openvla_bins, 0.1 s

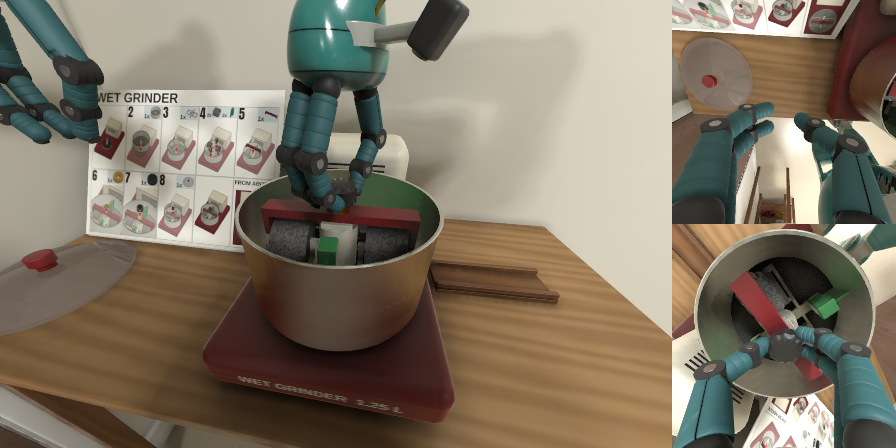R 5 -35 226, 0 85 53, -67 39 -63, 27, tips 0 -23 144, 12 20 145, -12 23 146. L -257 -95 212, 0 84 54, 99 9 -14, 22, tips 0 20 146, 12 -19 147, -12 -19 146. Base. Head -2 32. Camera 275, 0 -85 -53

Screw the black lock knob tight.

128 128 128 128 128 128 25 128 125 131 128 131 130 128 132 130 128 128 128 128 128 128 44 128 128 128 128 128 128 128 128 128 128 128 128 128 128
